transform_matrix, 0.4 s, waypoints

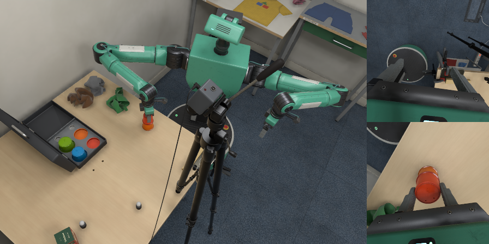R 379 -316 101, -1 0 -100, 89 46 -1, 54. L 408 318 291, -1 0 -100, 89 -46 0, 110. Base. Camera 1308 -42 1418, -58 -4 -81, -22 97 11
right matrix: -0.461 0.887 -0.009 0.379 0.887 0.461 -0.001 -0.316 0.003 -0.009 -1.000 0.101; gripper: 0.054
left matrix: 0.461 0.888 -0.005 0.408 0.888 -0.461 -0.005 0.318 -0.007 -0.003 -1.000 0.291; gripper: 0.110
base: 0.000 0.000 0.000

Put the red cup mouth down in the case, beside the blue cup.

right matrix: -0.461 0.887 -0.007 0.380 0.887 0.461 -0.001 -0.317 0.002 -0.007 -1.000 0.118; gripper: 0.052
left matrix: 0.461 0.888 -0.007 0.408 0.888 -0.461 -0.004 0.318 -0.007 -0.004 -1.000 0.291
